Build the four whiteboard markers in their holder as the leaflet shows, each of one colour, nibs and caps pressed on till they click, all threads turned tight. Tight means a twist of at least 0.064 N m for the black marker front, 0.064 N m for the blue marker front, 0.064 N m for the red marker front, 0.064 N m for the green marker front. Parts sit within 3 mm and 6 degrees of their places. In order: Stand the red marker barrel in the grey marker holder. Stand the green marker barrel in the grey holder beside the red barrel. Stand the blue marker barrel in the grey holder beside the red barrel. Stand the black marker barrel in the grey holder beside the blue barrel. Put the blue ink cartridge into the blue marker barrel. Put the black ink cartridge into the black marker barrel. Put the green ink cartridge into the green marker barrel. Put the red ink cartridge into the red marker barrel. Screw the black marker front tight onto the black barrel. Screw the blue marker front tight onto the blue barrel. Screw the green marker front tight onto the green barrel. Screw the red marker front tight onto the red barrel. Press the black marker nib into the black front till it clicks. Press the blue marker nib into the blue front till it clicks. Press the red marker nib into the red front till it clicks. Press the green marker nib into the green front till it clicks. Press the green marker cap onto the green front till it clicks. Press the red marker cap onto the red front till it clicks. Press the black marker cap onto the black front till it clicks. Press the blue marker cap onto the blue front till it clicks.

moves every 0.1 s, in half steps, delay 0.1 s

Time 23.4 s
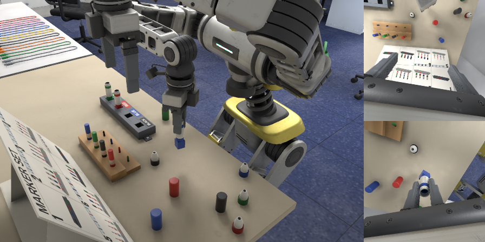C535 R498619412500600499533501594020e452559469 L472566380500600500550500413110e537533358

R432498581500488500500
R432500581501488502500
R432500581503490500500
R432502581502490499500
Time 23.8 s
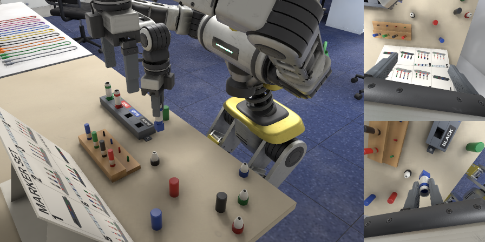C535 R482618430500600499525501597020e444561492 L472566380500600500550500413110e537533358

R432504581502488499500e500512610
R430506580501488502500
R430508580501490502500
R435514579503490500500
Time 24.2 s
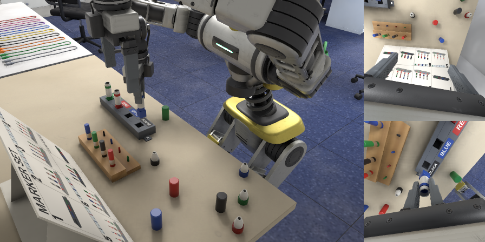C535 R467618448500600499516501599020e443564517 L472566380500600500550500413110e537533358

R448522561500492500500
R467526539500494500500
R485518520501496502500
hold
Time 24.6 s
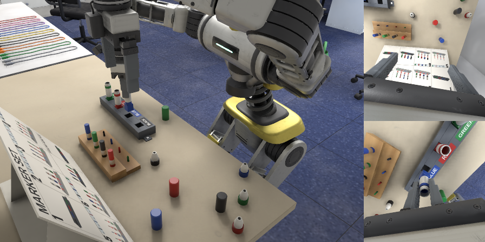C535 R456623462500600499510500599020e448570534 L472566380500600500550500413110e537533358

R500500500
hold
hold
R499508498
R499516498
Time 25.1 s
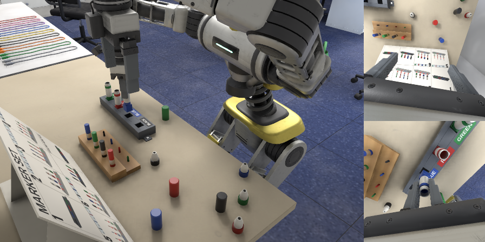C535 R455624463500600500509500600020e448570535 L472566380500600500550500413110e537533358

R500518500500502500500
R502518499
R500518500
R500518500
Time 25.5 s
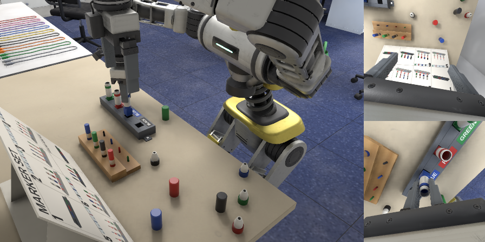C535 R455628462500600500510500599020e448571534 L472566380500600500550500413110e537533358

R500518500
R500520500
R501522502
R500520500e500500503
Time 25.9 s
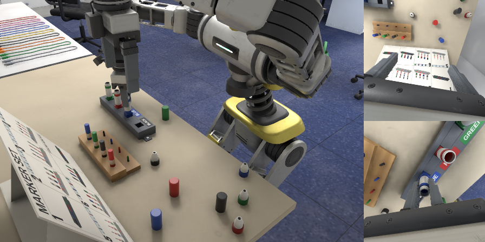C535 R455632462500600500510500599020e448573534 L472566380500600500550500413110e537533358

R500512500
hold
hold
R500502500500500500516
hold
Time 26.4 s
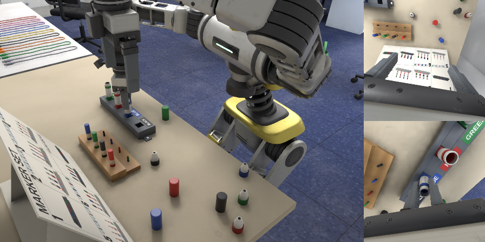C535 R455634462500600500510500599020e448573534 L472566380500600500550500413110e537533358

hold
hold
hold
hold
R500474500 L500500500500454500460
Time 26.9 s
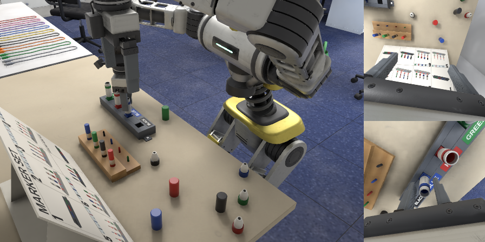C535 R455634462500600500510500599036e448573534 L472566380500600500550500413110e537533358

R498446501 L500500500500408500460
R494428518 L500500500500392500460e510480513
R483418536 L500500500500390500470
R474422558 L501498502500390500500
